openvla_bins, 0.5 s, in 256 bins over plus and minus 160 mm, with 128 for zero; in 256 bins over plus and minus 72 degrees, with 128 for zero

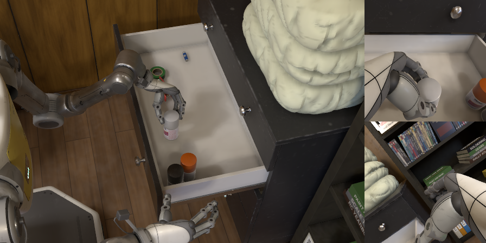R 19 200 1167, 34 -52 79, 94 19 -28, 104, tips 9 -10 133, 25 112 135, 7 113 135, -11 113 131. L -36 -14 1552, 15 93 33, -86 29 -41, 45, tips 13 -19 134, 26 -79 135, 7 -80 136, -12 -72 132. Camera 1335, 3 -62 -79

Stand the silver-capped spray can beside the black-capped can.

128 128 128 128 128 128 255 128 128 128 128 128 128 128 128 128 128 128 128 132 164 102 129 106 100 74 128 128 128 128 128 128 128 128 128 128 128 128
